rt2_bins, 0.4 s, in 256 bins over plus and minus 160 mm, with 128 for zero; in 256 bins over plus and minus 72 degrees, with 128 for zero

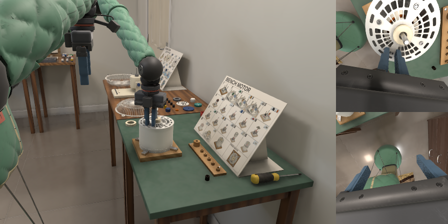R 454 -183 368, 0 0 -100, 0 -100 0, 110. L 664 -12 138, 0 0 -100, 88 -47 0, 14. Camera 511 -947 540, 21 91 -35, 98 -22 3

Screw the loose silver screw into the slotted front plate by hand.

0 128 128 128 128 128 128 0 128 128 128 128 128 161 223
